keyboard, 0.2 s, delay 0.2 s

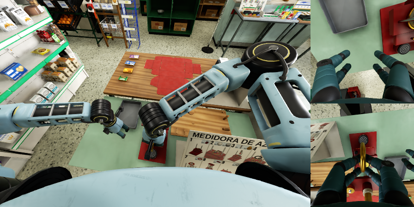R -4 476 118, 0 100 0, -97 0 23, 0, tips 18 -3 129, 19 7 129, -19 12 130, -19 -9 130. L -195 549 183, 0 100 0, 92 0 -39, 54, tips 18 35 131, 19 -35 132, -19 -36 132, -19 35 131. Base. Camera 730, 0 84 55, 100 0 0

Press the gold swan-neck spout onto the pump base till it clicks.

R> a2 f17 w3 q1 L> x1
